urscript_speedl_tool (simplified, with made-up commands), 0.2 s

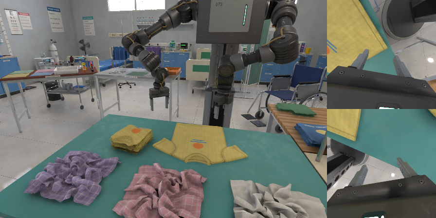R -25 402 1028, 0 100 0, -92 0 -40, 84. L 319 407 927, 0 100 0, 83 0 55, 70. Base. Camera 1277, 0 37 93, 100 0 0

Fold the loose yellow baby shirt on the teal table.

right: speedl(in_tool([0.045, -0.037, 0.008, 0.00, 0.00, -0.68]), a=5)
right: rq_move(72)
left: speedl(in_tool([0.001, 0.000, 0.006, 0.00, 0.00, 0.00]), a=5)
left: rq_move(107)
set_base([0.000, 0.000, 0.00])
